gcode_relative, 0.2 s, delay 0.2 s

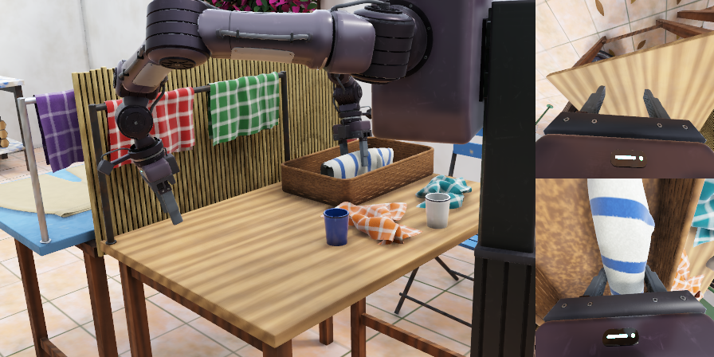R 404 -503 79, -18 21 -96, -92 30 24, 62. L 522 213 159, -16 -20 -97, 79 -61 0, 69. Camera -248 1131 583, 48 -83 -29, -87 -49 -5

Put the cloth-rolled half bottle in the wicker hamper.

T1 G91 G1 X-4.9 Y1.9 Z-6.4 A-0.3 B-0.5 C0.0 S51.9
